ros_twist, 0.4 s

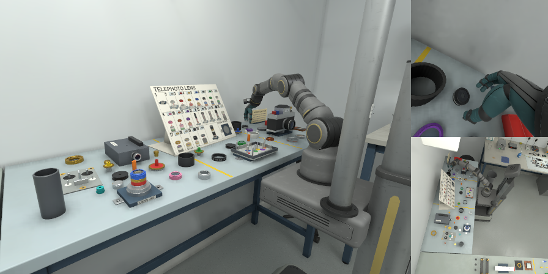R 627 -290 50, 0 0 -100, 87 -50 0, 55, tips 13 5 104, 20 73 105, 5 73 105. Base. Camera -228 772 314, 74 -62 -27, -64 -77 2

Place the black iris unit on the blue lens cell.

twist: {linear: {x: 0.029, y: 0.024, z: -0.041}, angular: {x: 0.00, y: 0.00, z: 0.00}}
gripper: {position: 0.055}
thumb: {thumb_x: 0.000, thumb_y: 0.000, thumb_z: 0.000}
index: {index_x: 0.000, index_y: 0.000, index_z: 0.000}
middle: {middle_x: 0.000, middle_y: 0.000, middle_z: 0.000}
cmd_vel: {linear: {x: 0.000, y: 0.000}, angular: {z: 0.000}}
